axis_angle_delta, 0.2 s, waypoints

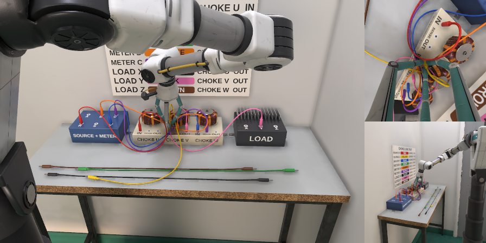R 543 -352 78, 27 -2 -96, 94 -21 27, 5, tips 0 -10 198, 7 5 199, -7 5 199. Base. Camera -383 -293 616, 86 -10 -50, -14 -99 -3

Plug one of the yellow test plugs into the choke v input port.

position: -0.1 0.0 -0.4; rotation: 0.26 0.78 -0.57 0.2; gripper: 1.2; thumb: 0.0 1.6 -0.6; index: -2.1 -1.3 -1.0; middle: 2.1 -1.4 -1.0
base: 0.0 0.0 0.0
